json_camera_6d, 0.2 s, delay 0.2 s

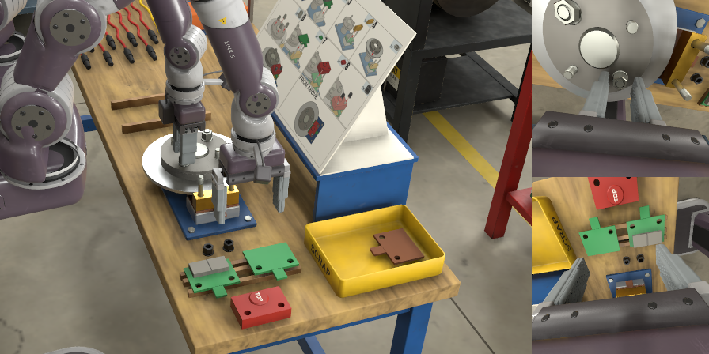R -27 51 1467, -5 81 59, -93 17 -32, 94. L -154 -48 1679, -6 80 60, 37 57 -73, 32. Base. Camera 1070, 6 -81 -59
{"right": {"position": [-0.027, 0.051, 1.467], "rotation": [0.360, 0.567, -0.741, -0.931, 0.174, -0.319], "gripper": 0.094}, "left": {"position": [-0.154, -0.048, 1.679], "rotation": [0.927, -0.173, 0.332, 0.369, 0.574, -0.731], "gripper": 0.032}, "base": [0.000, 0.000, 0.000]}

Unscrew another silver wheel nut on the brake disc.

{"right": {"position": [-0.028, 0.051, 1.467], "rotation": [0.360, 0.567, -0.741, -0.931, 0.174, -0.319], "gripper": 0.094}, "left": {"position": [-0.155, -0.041, 1.684], "rotation": [0.927, -0.176, 0.330, 0.369, 0.572, -0.732], "gripper": 0.032}, "base": [0.000, 0.000, 0.000]}
